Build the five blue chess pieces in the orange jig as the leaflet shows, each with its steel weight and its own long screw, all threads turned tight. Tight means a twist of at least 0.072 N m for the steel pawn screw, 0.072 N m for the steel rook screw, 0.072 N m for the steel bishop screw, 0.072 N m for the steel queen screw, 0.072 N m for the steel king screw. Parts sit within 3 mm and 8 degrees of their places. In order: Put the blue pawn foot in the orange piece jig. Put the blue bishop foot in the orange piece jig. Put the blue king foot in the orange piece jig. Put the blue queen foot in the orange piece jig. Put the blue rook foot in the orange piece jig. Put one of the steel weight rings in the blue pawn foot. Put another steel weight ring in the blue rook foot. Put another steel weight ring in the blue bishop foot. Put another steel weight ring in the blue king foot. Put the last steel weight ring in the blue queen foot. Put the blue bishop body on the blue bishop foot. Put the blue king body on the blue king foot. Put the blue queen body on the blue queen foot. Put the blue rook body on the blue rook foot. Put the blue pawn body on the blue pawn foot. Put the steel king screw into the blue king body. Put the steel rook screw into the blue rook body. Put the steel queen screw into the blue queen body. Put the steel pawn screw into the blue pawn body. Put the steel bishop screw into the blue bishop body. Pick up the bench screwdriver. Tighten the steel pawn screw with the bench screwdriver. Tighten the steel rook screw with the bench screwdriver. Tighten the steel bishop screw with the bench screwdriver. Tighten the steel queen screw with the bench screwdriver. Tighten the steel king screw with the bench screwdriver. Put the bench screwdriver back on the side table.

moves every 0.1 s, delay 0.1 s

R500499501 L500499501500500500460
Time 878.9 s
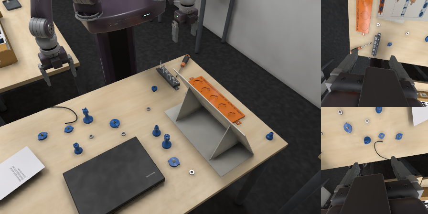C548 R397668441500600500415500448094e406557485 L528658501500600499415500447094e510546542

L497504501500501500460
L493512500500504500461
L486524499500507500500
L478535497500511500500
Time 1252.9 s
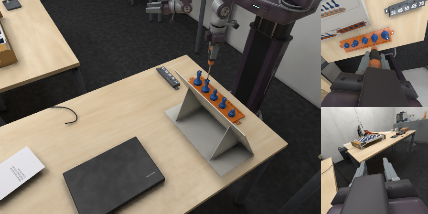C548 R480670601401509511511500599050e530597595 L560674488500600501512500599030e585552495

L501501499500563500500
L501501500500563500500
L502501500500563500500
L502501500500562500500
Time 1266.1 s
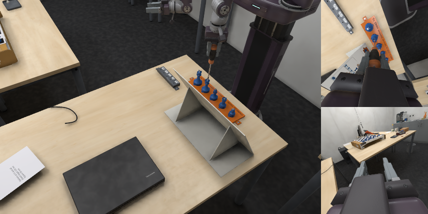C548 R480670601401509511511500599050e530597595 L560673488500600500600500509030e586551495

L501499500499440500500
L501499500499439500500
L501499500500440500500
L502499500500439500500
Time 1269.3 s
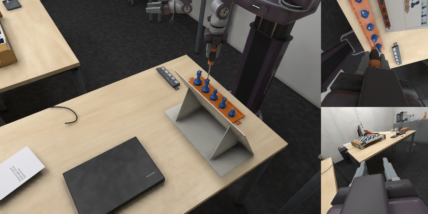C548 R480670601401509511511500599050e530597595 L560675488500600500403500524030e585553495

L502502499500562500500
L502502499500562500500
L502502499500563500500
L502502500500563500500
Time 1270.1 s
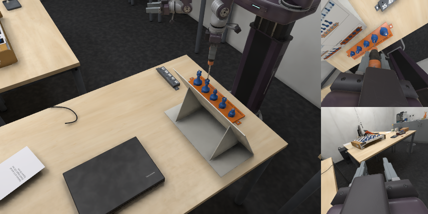C548 R480670601401509511511500599050e530597595 L560675488500600501545499589030e585553495

L502502500500562500500
L502502500500563500500
L502502500500563500500
L502502500500562500500
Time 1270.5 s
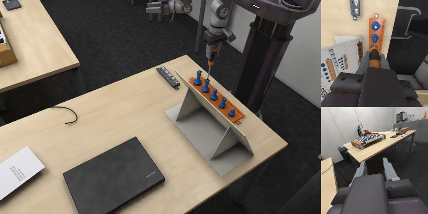C548 R480670601401509511511500599050e530597595 L560675488500600500598500521030e585553495

L502502499500562500500
L502501499501558500500
L502497499
L502493500500501500500
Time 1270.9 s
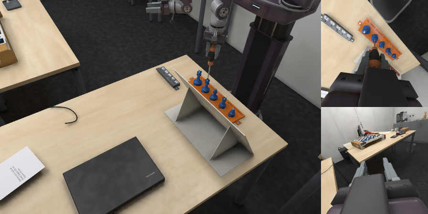C548 R480670601401509511511500599050e530597595 L560675488501600500582500442030e585553495

L502492500499471500500
L502496500499451500500
L501498500500442500500
L501499500500440500500
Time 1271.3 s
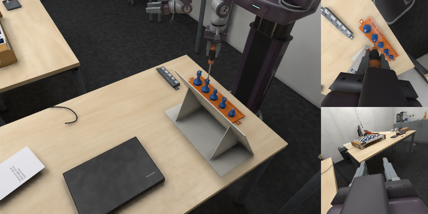C548 R480670601401509511511500599050e530597595 L560673488500600500599500486030e586551495

L501499500500439500500
L501499500499439500500
L501499500499439500500
L501499500500439500500
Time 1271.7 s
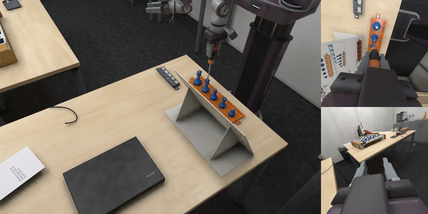C548 R480670601401509511511500599050e530597595 L560673488500600500573500568030e586551495

L501499500500440501500
L501499500500440500500
L502500500500440500500
L501500500500440500500
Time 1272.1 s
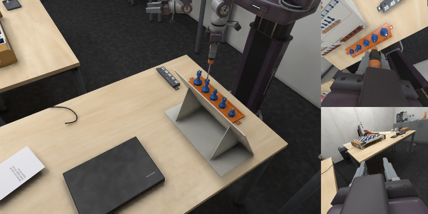C548 R480670601401509511511500599050e530597595 L559673488500600500494500600030e586551495

L501499500499440500500
L501498500499439500500
L502499500500440500500
L502499500500439501500
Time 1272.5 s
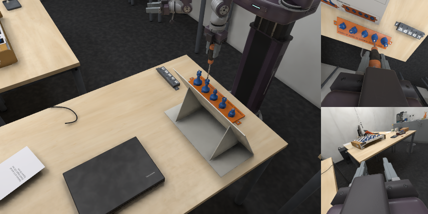C548 R480670601401509511511500599050e530597595 L559673488500600500420500560030e586551495

L501499499499440501500
L501499500499440500500
L501499500500439500500
L501499500500439501500
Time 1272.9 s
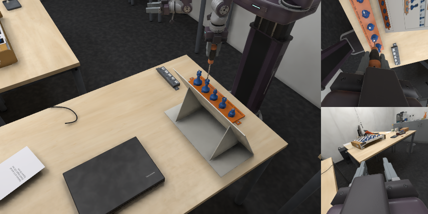C548 R480670601401509511511500599050e530597595 L559673488500600500403500477030e586551496

L501499500500439501500
L502499500500444500500
L502499500500464500500
L501499500499486500500
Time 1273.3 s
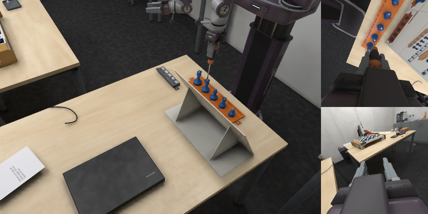C548 R480670601401509511511500599050e530597595 L559673488500600500451500413030e586551495

hold
L501499499500500500500
hold
hold
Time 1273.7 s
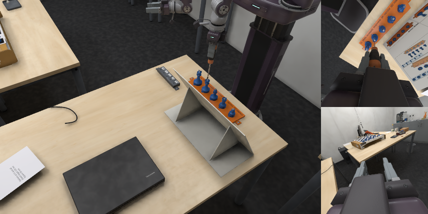C548 R480670601401509511511500599050e530597595 L559673488500600500456500410030e586551496

L502507500
L501512500500504500500
L501510500500525500500
L503506499500548500500
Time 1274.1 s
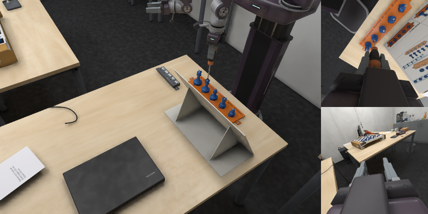C548 R480670601401509511511500599050e530597595 L559675488500600500451500413031e585553495

L504505498501560500500
L503505498501562500500
L503505498500562500500
L503505499500563500500
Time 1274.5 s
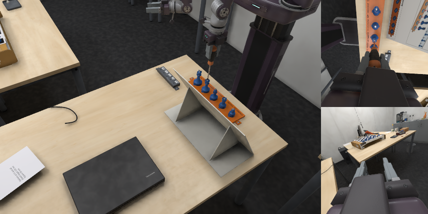C548 R480670601401509511511500599050e530597595 L559675488500600500402500479031e585553495

L502505500500562500500
L502505500500562499500
L502505500500562499500
L503505499501562500500
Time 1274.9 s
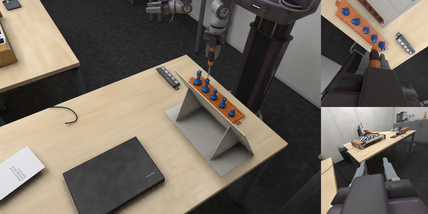C548 R480670601401509511511500599050e530597595 L559676488500600500423500563031e585553495

L503505499501562500500
L503505499501563499500
L503505500500563499500
L503504500500564500500
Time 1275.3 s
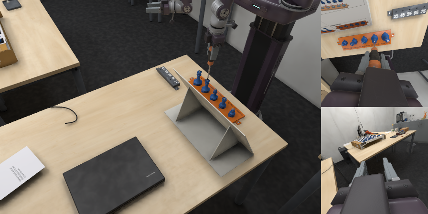C548 R480670601401509511511500599050e530597595 L559676488500600501501499600031e585553495

L503504500500562500500
L503504500500562500500
L503505499500563500500
L503505499500563500500
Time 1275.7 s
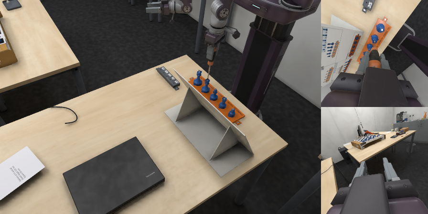C548 R480670601401509511511500599050e530597595 L559676488500600501579500561031e585553495

L503504499500562500500
L502504500500563500500
L502504500500562500500
L502504500500558500500
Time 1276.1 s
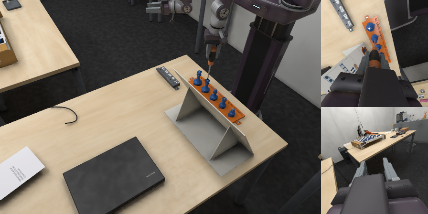C548 R480670601401509511511500599050e530597595 L560676488500600500597500477030e585553495

L502499499
L503495499500501500500
L502494499500470500500
L502496500500450500500
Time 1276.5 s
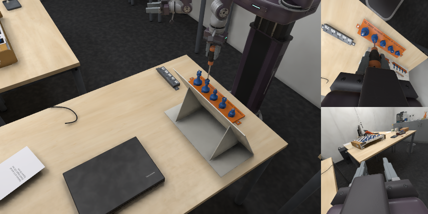C548 R480670601401509511511500599050e530597595 L560675488500600500586500449030e586552495

L502499501499442500500
L501499501499440500500
L501499500500440500500
L501499499500439500500
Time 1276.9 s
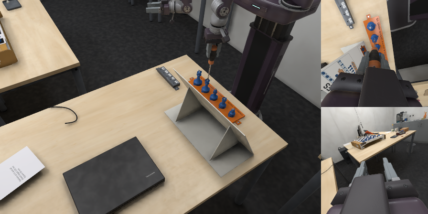C548 R480670601401509511511500599050e530597595 L560674488500600500595500530030e586552495

L501500499500440500500
L501500500499439500500
L501499501499439500500
L501499501500440500500
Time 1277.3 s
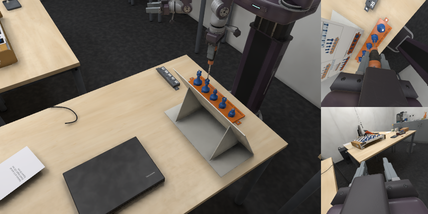C548 R480670601401509511511500599050e530597595 L560675488500600500537500593030e586552495

L501499500500440501500
L502499499500439501500
L502499500500439500500
L501499500500439500500
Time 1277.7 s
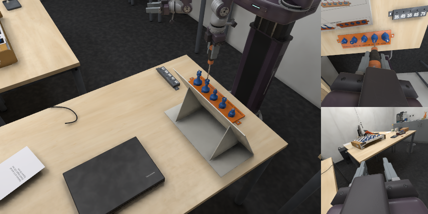C548 R480670601401509511511500599050e530597595 L560675488500600500452500588030e586552495

L500499500499440500500
L501499500499440500500
L502499500500440501500
L502499500500439501500
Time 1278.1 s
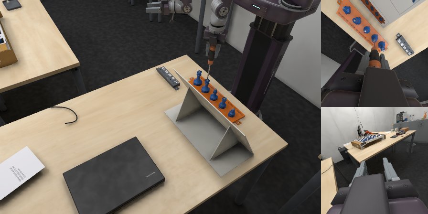C548 R480670601401509511511500599050e530597595 L559674488500600500402500521030e586552495

L501499499500439500500
L501499500499440500500
L501500500499440500500
L501499500500444500500
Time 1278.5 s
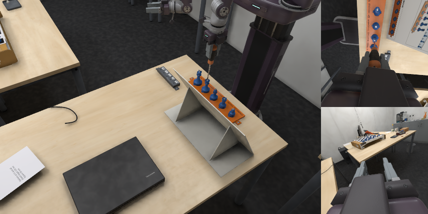C548 R480670601401509511511500599050e530597595 L560675488500600500422500437030e586552496

L501499500500464501500
L502499500500486501500
L502499500
L501499499500500500500
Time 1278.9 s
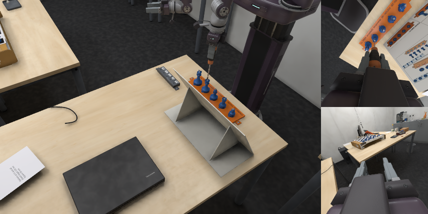C548 R480670601401509511511500599050e530597595 L560675489500600500456500410030e586552495

hold
hold
L502504500
L502508500500504500500
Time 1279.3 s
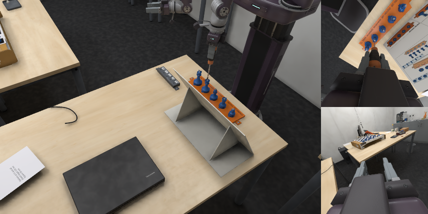C548 R480670601401509511511500599050e530597595 L559675488500600500456500410030e586553495

L502507499500525500500
L502504499500548500500
L502504498500560500500
L502504498501562500500
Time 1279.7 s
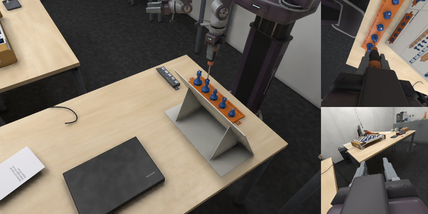C548 R480670601401509511511500599050e530597595 L559676488500600500421500439031e585554495

L503504498501563500500
L503504499500563500500
L502504500500562500500
L502504500500562500500
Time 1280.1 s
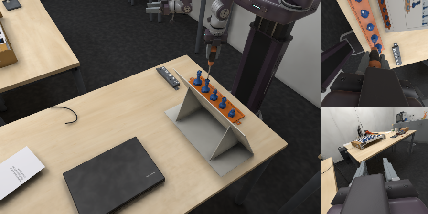C548 R480670601401509511511500599050e530597595 L560676488500600500403500524031e585554495

L502504499500562500500
L502504499500563500500
L502504500500563500500
L503504500500562499500
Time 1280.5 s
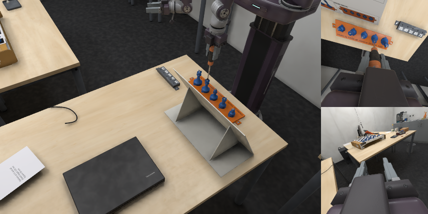C548 R480670601401509511511500599050e530597595 L559676488499600500458500591031e585554495

L503504500500562499500
L502504500501558499500
L502504499500538500500
L503503499500515500500
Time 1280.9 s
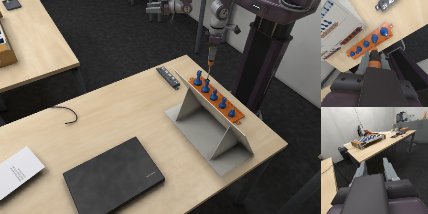C548 R480670601401509511511500599050e530597595 L559676488500600501539499592031e585554495

hold
hold
L502503499500526500500
L502503500500547500500
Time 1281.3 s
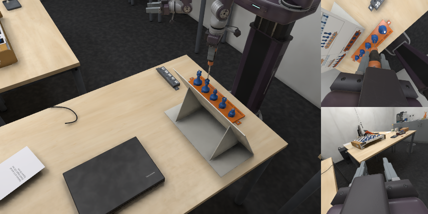C548 R480670601401509511511500599050e530597595 L560676488500600500547500588031e585554494

L502503500500537500500
hold
L502503499500504500500
hold
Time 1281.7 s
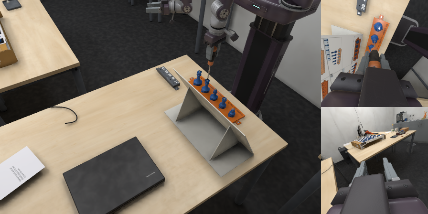C548 R480670601401509511511500599050e530597595 L560676488500600501578500562031e585554495

hold
L502502499500525500500
L502502499500546500500
L502502500499538500500
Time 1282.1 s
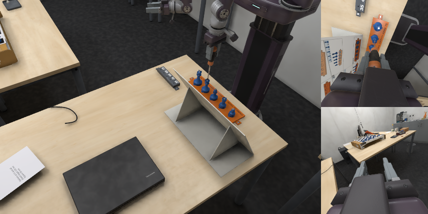C548 R480670601401509511511500599050e530597595 L560676488500600501590499543031e585554494

Le494499499
hold
L502502499
L502502499500506500500
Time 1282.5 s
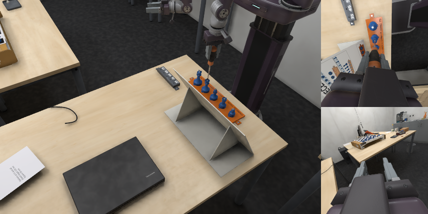C548 R480670601401509511511500599050e530597595 L560676488500600500597500522031e584554495

L502502499500526500500
L502501500500545500500
L502501500500536500508
L502501500500515500500
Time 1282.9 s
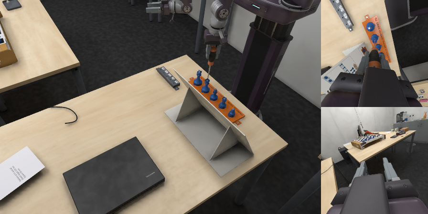C548 R480670601401509511511500599050e530597595 L560676488500600500599500483031e584554495

L502501499500504500500
hold
L502501500500502500508
hold
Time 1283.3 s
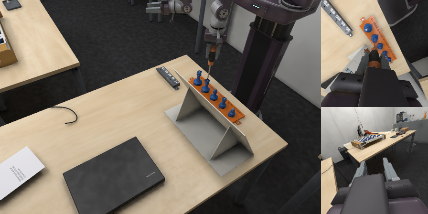C548 R480670601401509511511500599050e530597595 L560676488500600500597500477032e584554495

hold
hold
L502501500500496500509
L502500500500490500500
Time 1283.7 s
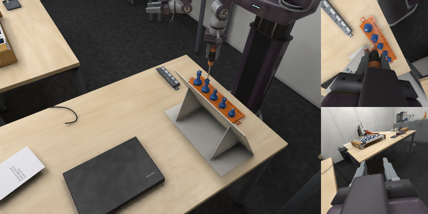C548 R480670601401509511511500599050e530597595 L560676488500600500597500477032e584554495

L502500500500484500500
L502500500500481500500
L502500499500482500500
L501500499500484500500
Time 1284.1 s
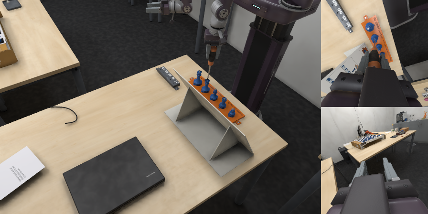C548 R480670601401509511511500599050e530597595 L560676488500600500600500500032e584553495

L501500500500486500500
L501500500500488500497
L501499500500492500496
L501499499500497500509
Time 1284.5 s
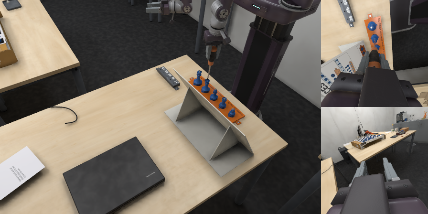C548 R480670601401509511511500599050e530597595 L560677488500600500598500519031e584554495

hold
L502499500
L502499500
hold
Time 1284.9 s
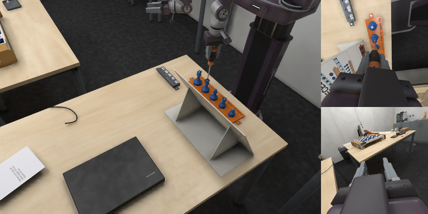C548 R480670601401509511511500599050e530597595 L560677488500600500598500519031e584554495

hold
L501492500500498500508
L501485500500494500500
L500485502500481500500
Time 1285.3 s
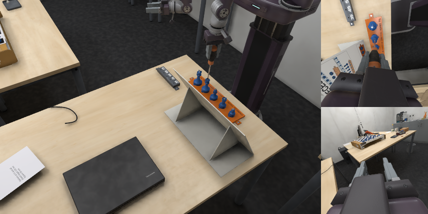C548 R480670601401509511511500599050e530597595 L560674488500600500597500523031e585551495

L500492504500468500500
L499496505500458500500
L497497505500454500500
L497497506500451500500
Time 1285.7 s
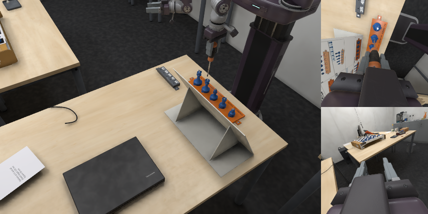C548 R480670601401509511511500599050e530597595 L559672490500600500571500571031e586550497

L498497506500451500500
L498497506500452501500
L498497506500451501500
L498498506500451500500
